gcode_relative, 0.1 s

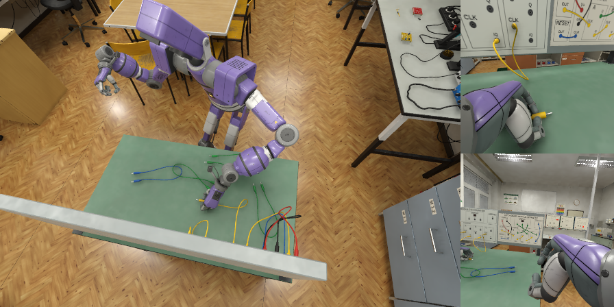R 377 -343 232, 21 63 -75, 88 21 42, 10, tips 18 29 107, 17 65 108, 6 44 74, -10 40 66. L 503 302 -1, 24 -50 -83, -91 -42 0, 0, tips 18 -35 106, 19 -57 108, 6 -44 74, -10 -40 66. Base. Camera 650 629 1018, -37 -32 -87, -59 81 -4

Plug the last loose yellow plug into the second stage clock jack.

T1 G91 G1 X0.0 Y0.0 Z0.0 A0.0 B0.0 C0.0 S10.0
T2 G91 G1 X0.2 Y0.0 Z3.3
T2 M100 (thumb) 0.3 -3.6 -1.9
T2 M100 (index) 0.7 3.2 -2.2
